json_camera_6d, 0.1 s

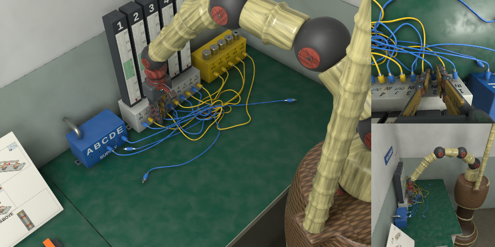R -91 -31 1564, 3 64 77, -73 54 -43, 18. Base. Camera 1186, -6 -67 -74
{"arm": {"position": [-0.091, -0.031, 1.564], "rotation": [0.685, 0.547, -0.481, -0.728, 0.538, -0.426], "gripper": 0.018}, "base": [0.000, 0.000, 0.000]}

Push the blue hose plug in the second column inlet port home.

{"arm": {"position": [-0.092, -0.032, 1.564], "rotation": [0.685, 0.547, -0.481, -0.728, 0.538, -0.425], "gripper": 0.018}, "base": [0.000, 0.000, 0.000]}
